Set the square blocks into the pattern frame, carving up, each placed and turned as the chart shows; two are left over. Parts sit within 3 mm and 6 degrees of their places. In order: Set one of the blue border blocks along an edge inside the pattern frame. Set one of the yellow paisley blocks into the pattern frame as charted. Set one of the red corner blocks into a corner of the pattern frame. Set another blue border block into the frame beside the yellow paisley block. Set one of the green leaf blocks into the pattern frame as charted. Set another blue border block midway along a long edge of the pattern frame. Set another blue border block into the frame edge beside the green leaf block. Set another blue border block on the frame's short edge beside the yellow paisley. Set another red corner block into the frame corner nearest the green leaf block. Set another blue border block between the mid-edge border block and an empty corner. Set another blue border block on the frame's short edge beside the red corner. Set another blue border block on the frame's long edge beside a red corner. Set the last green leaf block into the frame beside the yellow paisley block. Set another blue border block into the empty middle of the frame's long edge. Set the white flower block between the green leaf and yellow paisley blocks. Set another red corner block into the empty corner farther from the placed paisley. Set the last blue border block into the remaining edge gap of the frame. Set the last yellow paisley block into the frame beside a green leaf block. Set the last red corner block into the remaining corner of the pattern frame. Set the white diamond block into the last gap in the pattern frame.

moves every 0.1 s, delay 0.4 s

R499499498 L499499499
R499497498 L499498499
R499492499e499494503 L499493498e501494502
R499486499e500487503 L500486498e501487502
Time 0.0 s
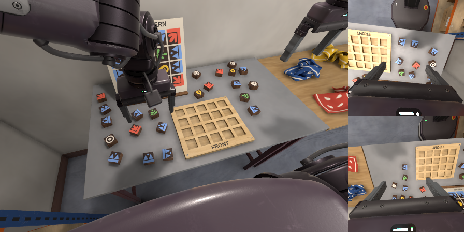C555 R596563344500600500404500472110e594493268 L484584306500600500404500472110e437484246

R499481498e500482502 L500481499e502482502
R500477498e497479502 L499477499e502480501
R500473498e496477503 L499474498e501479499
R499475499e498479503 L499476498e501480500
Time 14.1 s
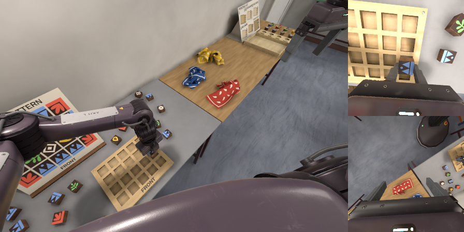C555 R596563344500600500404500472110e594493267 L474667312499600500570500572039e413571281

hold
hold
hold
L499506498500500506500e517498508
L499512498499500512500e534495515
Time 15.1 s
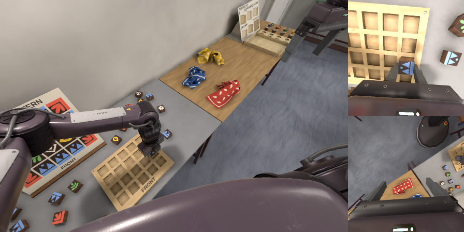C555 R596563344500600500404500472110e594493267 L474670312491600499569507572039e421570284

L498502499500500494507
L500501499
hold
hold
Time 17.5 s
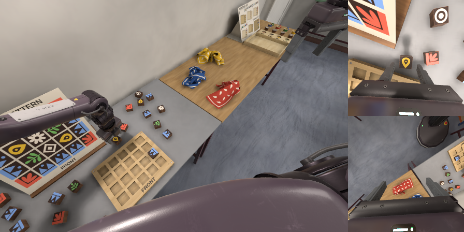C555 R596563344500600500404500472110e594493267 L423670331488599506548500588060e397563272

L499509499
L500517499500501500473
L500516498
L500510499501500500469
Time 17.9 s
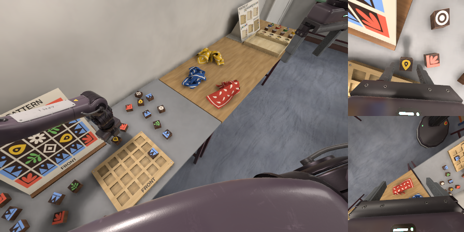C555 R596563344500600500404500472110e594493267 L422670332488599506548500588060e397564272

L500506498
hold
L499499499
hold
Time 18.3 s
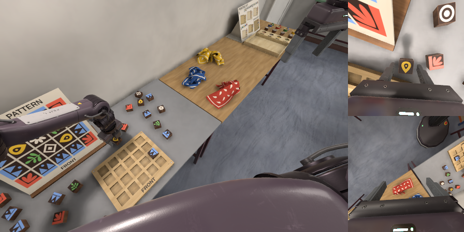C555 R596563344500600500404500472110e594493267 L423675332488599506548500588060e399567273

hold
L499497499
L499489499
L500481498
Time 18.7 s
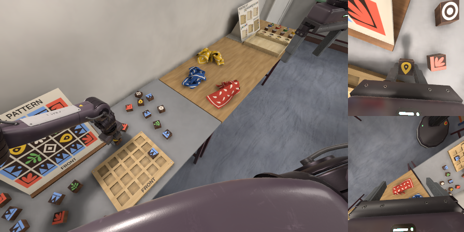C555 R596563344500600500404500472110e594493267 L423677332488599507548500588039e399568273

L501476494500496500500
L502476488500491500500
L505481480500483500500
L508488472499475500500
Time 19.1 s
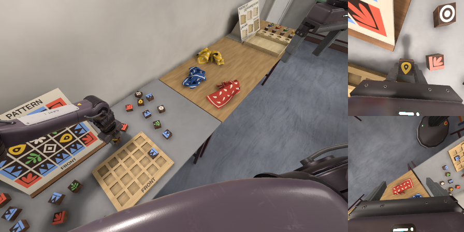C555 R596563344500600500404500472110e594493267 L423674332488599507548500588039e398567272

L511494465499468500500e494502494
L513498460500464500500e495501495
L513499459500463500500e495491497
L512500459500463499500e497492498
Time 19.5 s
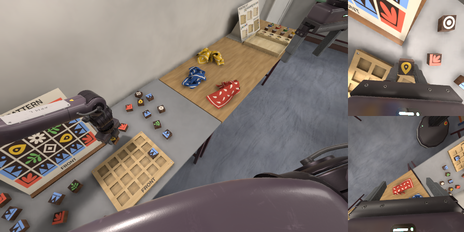C555 R596563344500600500404500472110e594493267 L425665324486599504525500597039e393563269

L512501462500464500500e496494497
L511502464499467500500e496499496
L509504471500473500500e496505495
L507506478500479500500
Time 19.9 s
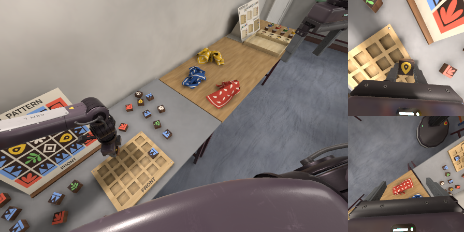C555 R596563344500600500404500472110e594493267 L431664307487599496470499595039e391561267

L504506485500486499500
L502504490500492499500
L501502495
L500500498500499500500
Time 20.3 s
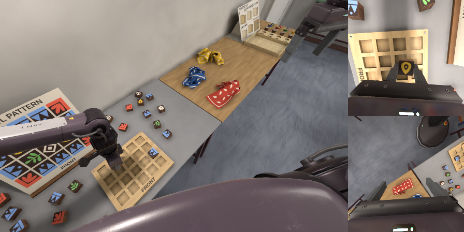C555 R596563344500600500404500472110e594492267 L435665295489599491436499577039e389561265

hold
hold
L498506499500500507500e514498516
L498513498500500513500e528500529
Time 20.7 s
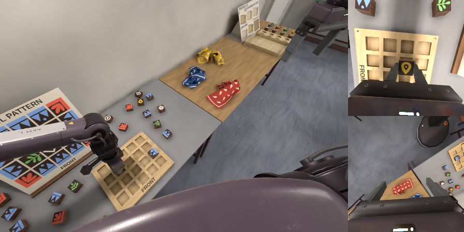C555 R596563344500600500404500472110e594493267 L436667292490599490428500569039e388563263

L502512499500500510500e524502523
L505509500500500502500
L502508499500500495500
L498507498501500491510
L498505498501500491503
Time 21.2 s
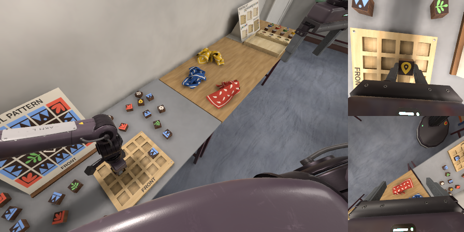C555 R596563344500600500404500472110e594493267 L436671291479597490429492569039e396564271

L498503498500500494507
L499501499500500497500
hold
hold
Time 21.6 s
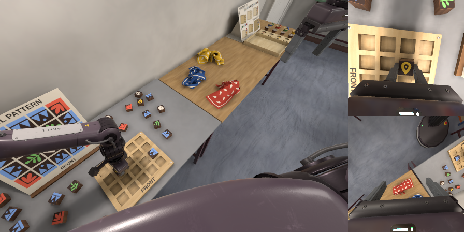C555 R596563344500600500404500472110e594493267 L436674291486599490428497569039e392565267

L499498499
L499491499
L498483498
L495482494500501500500
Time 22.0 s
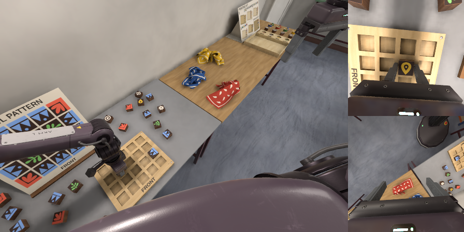C555 R596563344500600500404500472110e594493267 L436675291490599490428500569046e391565266

L490486489500503499514
L479490480501507499500
L469494471502511498500
L461497465502513497500e470488450
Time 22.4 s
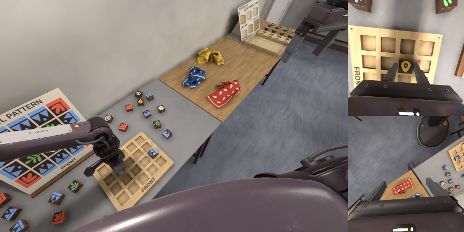C555 R596563344500600500404500472110e594493267 L436671291490599490428500569046e389563265

L457500460502514497500e472490439
L457500459502515497500e476498426
L457500459502516497500e484500419
L456500458502516497500e495498417
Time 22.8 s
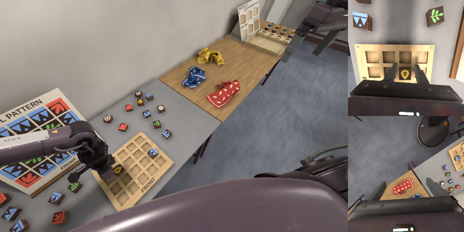C555 R596563344500600500404499472110e594493267 L427666283491599493436500576050e380559254

L456500459501515497500
L460501461501514497500
L465503466501512498500
L474507476501509499500
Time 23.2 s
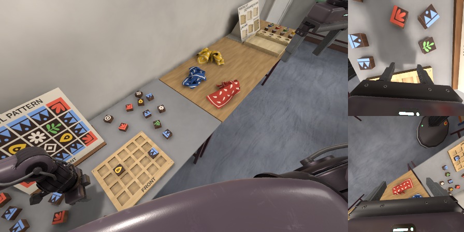C555 R596562344500600500404500472110e594493268 L408666267495600497454500589060e370556222

L484510485500506499500
L492507492
L498502498500501500500
L501500499
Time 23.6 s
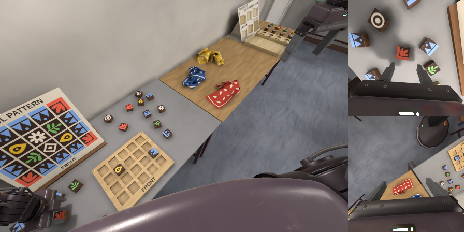C554 R596562344500600500404500472110e594493268 L391667251499600500474500596060e374554192

hold
hold
hold
hold
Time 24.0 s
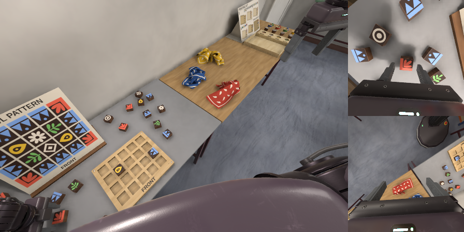C555 R596563344500600500404500472110e594493268 L386670247500600500479500598060e375554189

L502500500
hold
L501499499
hold
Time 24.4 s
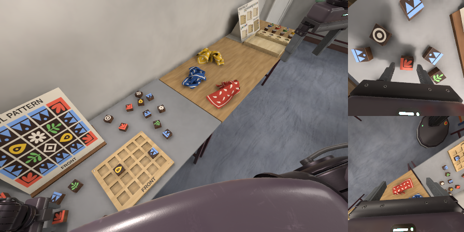C554 R596563344500600500404500472110e594493268 L386670247500600500479500598060e375554189

hold
L500508500
L501517501500500500473
L501516500
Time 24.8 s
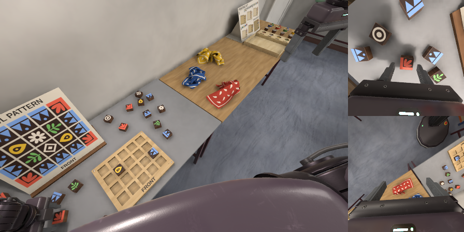C555 R596563344500600500404500472110e594493268 L386670247500600500479500598060e375554189

L500511500500500501469
hold
L500501499
hold
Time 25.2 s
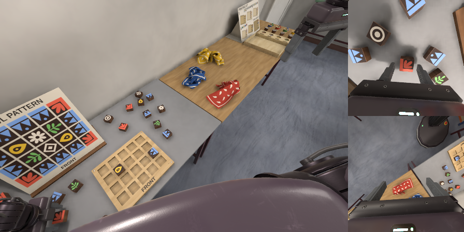C554 R596563344500600500404500472110e594493268 L387675247500600500479500598060e373555194

L501498499
L501490499
L501480500500501500500
L507475501500503499500
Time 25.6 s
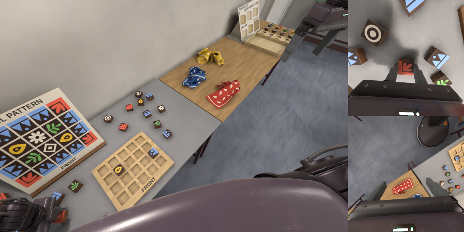C555 R596563344500600500404500472110e594493268 L387677247499600500479500598039e373555195

L515475503500507500500
L528481507500513500500
L541488511500519500500
L551494514500524500500
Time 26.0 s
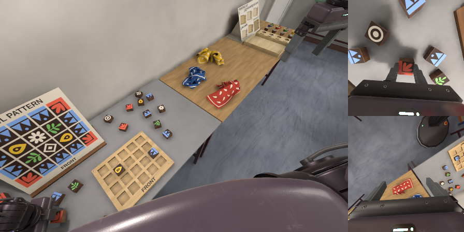C555 R596563344500600500404500472110e594493268 L387673247499600500480500598039e374554191

L557498516500526500500
L560500516500527500500
L560500515500528499500
L557500514500526499500
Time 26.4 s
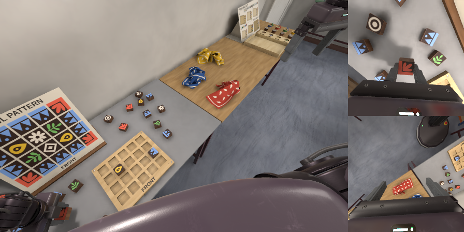C554 R596562344500600500404500472110e594493269 L398664250500600500499500600039e373554193

L551502512500523500500
L542504510500519500500e518514561
L533506508500515499500
L522506505501510499500
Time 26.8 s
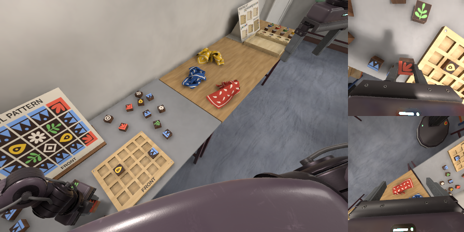C555 R596563344500600500404500472110e594493268 L427664258500600500544500590039e371562227

L513504502501506500500
L505502501500503500500
hold
hold
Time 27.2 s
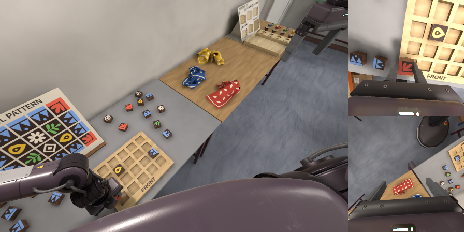C555 R596563344500600500404500472110e594492267 L444666262500600500567500575039e378567247

hold
hold
L499500498
L498500498
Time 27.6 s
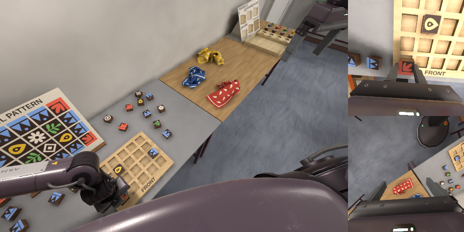C555 R596562344500600500404500472110e594493268 L447667263500600500569500572039e380568250

hold
hold
hold
L498506499500500507500
L497512499500500513500
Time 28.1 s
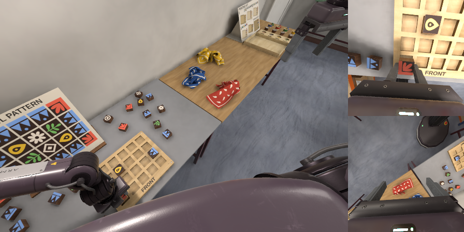C555 R596563344500600500404500472110e594493268 L446667263500600500569500572039e379568249

L502513499500500510500
L506510499500500503500
L502508498500500496500
L498507498501500491510
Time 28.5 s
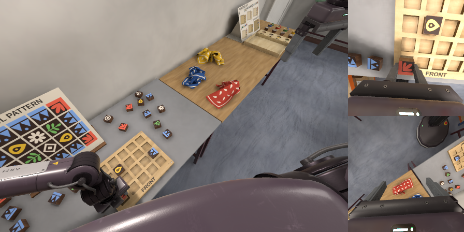C555 R596562344500600500404500472110e594493268 L446668263496600500569503572039e382569253

L498505498501500491503
L498503499501500494507
L499501500500500497500
hold
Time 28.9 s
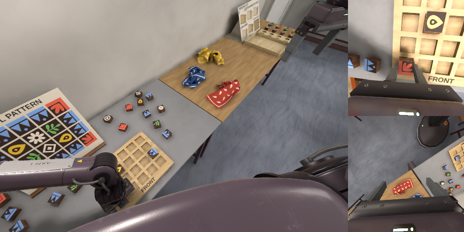C555 R596563344500600500404499472110e593493267 L446673262489599499569508572039e386573257

hold
L500498499
L499490498
L498482498
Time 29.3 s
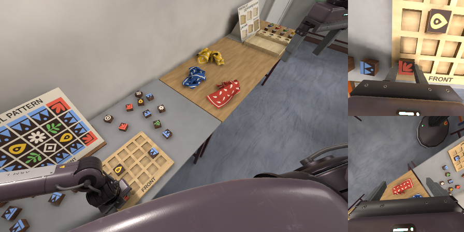C555 R596562344500600500404500472110e594493268 L446675263499600500570500572046e381572250

L493482499500498500500
L485486500500496500514
L470491500500494500500e482483469
L456494499500492499500e480479453
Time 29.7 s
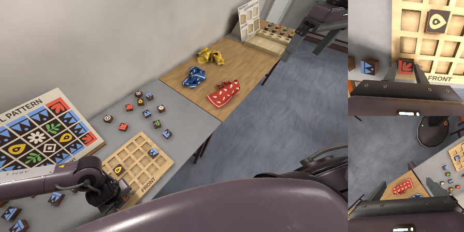C555 R596563344500600500404500472110e594493268 L446673263499600500569500572046e380571249

L445497498500489500500
L439499498500487500500
L437500499500487500500
L436500500500487500500
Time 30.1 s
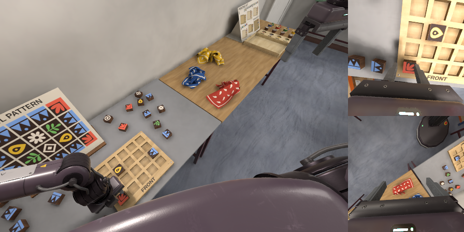C555 R596563344500600500404500472110e594493267 L439667263499600500565501576051e375565241

L437500500500487500500
L438500500501487500500
L442501500501488501500
L449503499500489501500
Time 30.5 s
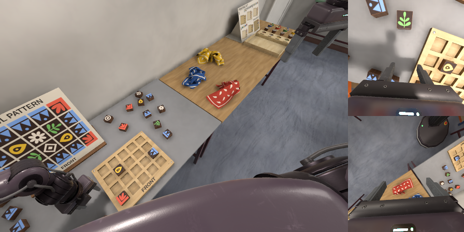C554 R596563344500600500404500472110e594493268 L410667263500600500548500588060e370557212

L463507499500492500500
L477510500500495500500
L490507500
hold
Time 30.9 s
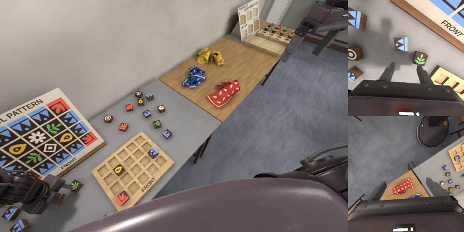C555 R596563344500600500404500472110e594493268 L383667264500600500531500595060e371555203

hold
hold
L500499499
hold
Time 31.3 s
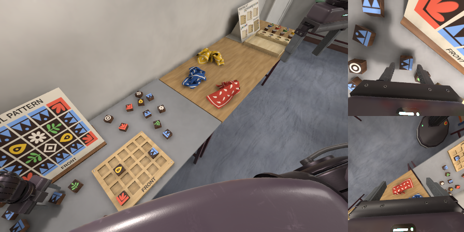C555 R596563344500600500404500472110e595493268 L375670264501600500524500597060e371556204

hold
L501499499
hold
hold
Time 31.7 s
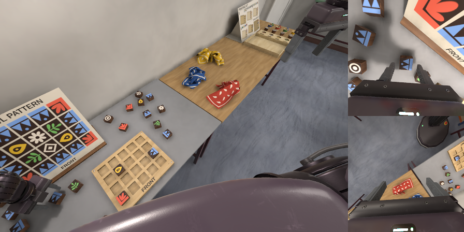C555 R596563344500600500404500472110e594493268 L374670264500600500524500597060e371556204

hold
L501508499
L502517499500499500473
L501516498
L501511499500500500469
hold
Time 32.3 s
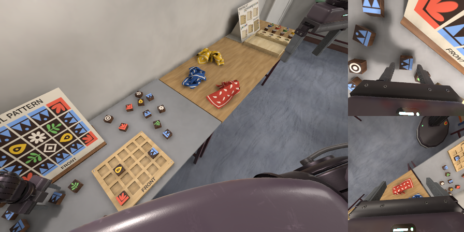C555 R596563344500600500404500472110e594493268 L375671264500600500524500597060e371556204

L501501499
hold
L500498499
L500489499
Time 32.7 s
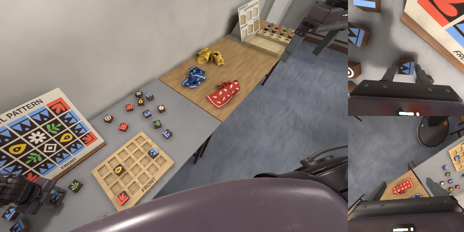C555 R596563344500600500404500472110e595493268 L375677264500600500524500597044e371558208

L501480500
L506476503500497500500
L513475508500493500500
L524480517500486500500
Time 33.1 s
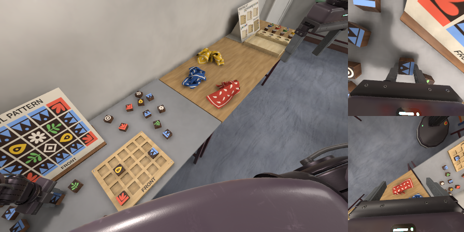C555 R596563344500600500404500472110e594493268 L375676263500600500524500597039e371558208

L535488526500480500500e496500530
L544494533500475500500
L548497537500471500500
L552500536499470500500
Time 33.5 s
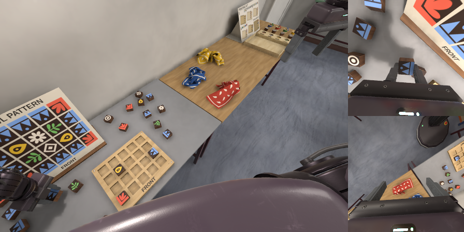C554 R596563344500600500404500472110e594493268 L381666268500600500512500599039e371556206

L552500536500470500500
L549500534501472500500
L544501531500474500500e517508550
L535504526500478500500
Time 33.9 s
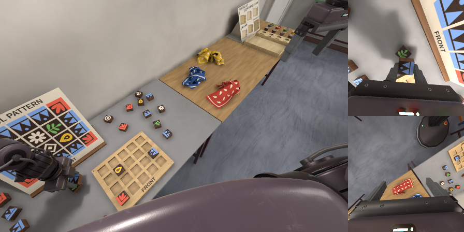C555 R596563344500600500404500472110e594493268 L401664283500600500471500596039e371558227

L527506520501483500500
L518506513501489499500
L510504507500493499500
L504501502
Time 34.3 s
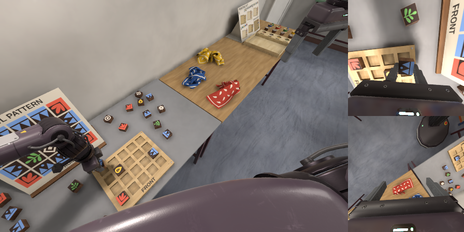C555 R596563344500600500404500472110e594493267 L419665296500600499440500580039e376561244

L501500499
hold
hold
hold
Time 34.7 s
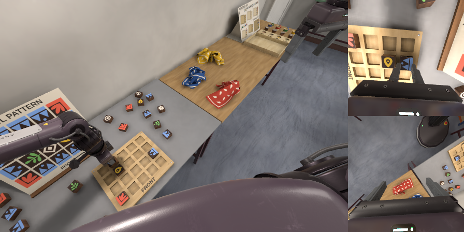C555 R596563344500600500404500472110e594493267 L426667301500600500428500570029e381565253

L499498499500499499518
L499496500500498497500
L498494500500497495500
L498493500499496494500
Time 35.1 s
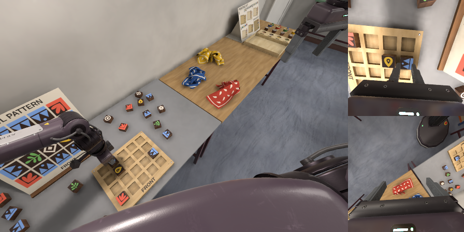C555 R596563344500600500404500472110e594493267 L426667301500600500428500570029e381565253

L498494500499497495500
L498496500499498496500
L499498499
hold
